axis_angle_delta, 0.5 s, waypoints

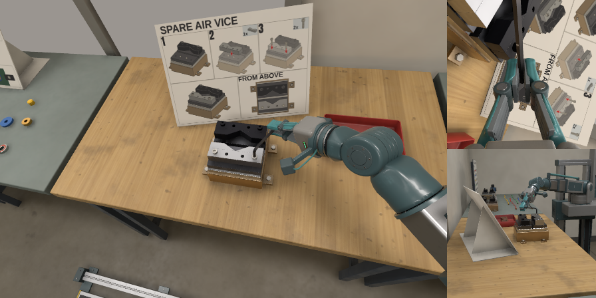R 634 -546 140, 73 -47 -49, 42 -25 87, 4. Base. Camera 610 -182 638, 23 -48 -84, -96 -24 -12

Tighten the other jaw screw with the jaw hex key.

position: -1.4 0.9 -0.1; rotation: 0.11 -0.02 -0.99 10.7; gripper: 0.0
base: 0.1 0.0 0.0
